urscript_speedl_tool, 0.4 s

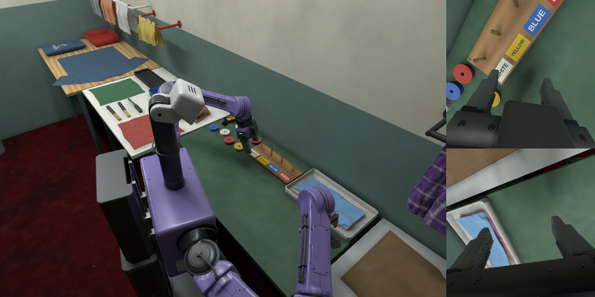R 281 773 520, 28 94 21, -85 34 -41, 93. L 103 773 971, 26 96 4, -46 16 -87, 68. Base. Camera 887, -2 63 78, 100 3 0

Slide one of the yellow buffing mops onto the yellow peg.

speedl(in_tool([0.000, 0.000, 0.000, 0.00, 0.00, 0.00]), a=5) # right
rq_move(3) # right
speedl(in_tool([-0.109, -0.086, 0.006, -0.21, 0.00, -0.15]), a=5) # left
rq_move(69) # left
set_base([0.000, 0.000, 0.000])
